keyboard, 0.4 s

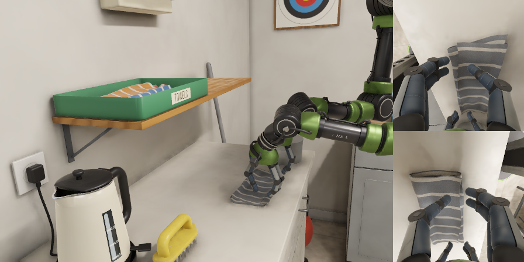R 268 438 1055, 0 100 1, 92 1 -38, 26, tips 0 -22 146, 12 21 147, -12 21 147. L 183 439 897, 0 100 0, -79 0 61, 34, tips 0 26 145, 12 -25 146, -12 -25 146. Base. Camera 482, -1 26 96, 100 5 0

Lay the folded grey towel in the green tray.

R> a1 f1 e1 L> d1 w2
